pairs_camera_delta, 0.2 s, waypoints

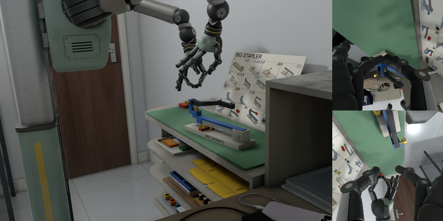R 145 -154 1272, -15 84 53, -95 3 -32, 29, tips 0 -24 145, 23 102 129, 0 23 147, -23 100 131. L 130 -117 1458, 14 97 -18, 98 -17 -14, 12, tips 0 16 145, 23 -77 145, 0 -14 146, -23 -80 144. Base. Camera 1203, -6 -97 -25

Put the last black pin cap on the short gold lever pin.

R: position x=+0 y=+0 z=+0 rotation rx=-0.1 ry=+0.0 rz=+0.1 grip=-1 thumb thumb_x=+0 thumb_y=+0 thumb_z=+0 index index_x=+0 index_y=+0 index_z=+0 middle middle_x=+0 middle_y=+0 middle_z=+0 ring ring_x=+0 ring_y=+3 ring_z=-3 | L: position x=+1 y=+1 z=-24 rotation rx=-1.0 ry=+17.2 rz=-4.1 grip=-12 thumb thumb_x=+0 thumb_y=-10 thumb_z=-4 index index_x=+0 index_y=-1 index_z=+0 middle middle_x=+0 middle_y=+15 middle_z=-6 ring ring_x=+0 ring_y=+0 ring_z=+0 | base forward=+0 left=+0 turn_left=+0.0
